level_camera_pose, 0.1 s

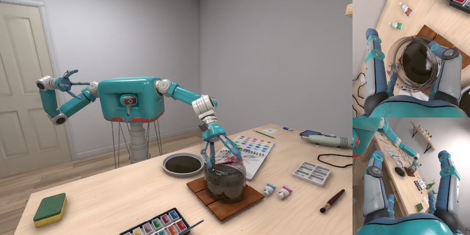R -532 26 902, 97 7 -22, -22 3 -97, 126, tips 0 -73 123, 72 0 123, 0 72 123, -72 0 123. L 146 278 491, 22 76 -61, -95 2 -31, 97, tips 0 53 123, 82 0 119, 0 -58 124, -87 0 116. Camera 401, -1 25 97, 100 4 0
R367507475597507478478503403126t500500500i500500500m500500500r500500500 L537570373522576439405502469097t500500500i500500500m500500500r500500500

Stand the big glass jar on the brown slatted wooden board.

R367506475597507478478503403126 L537570373522576439405503469085t500501500i501500500m500499500r500500501
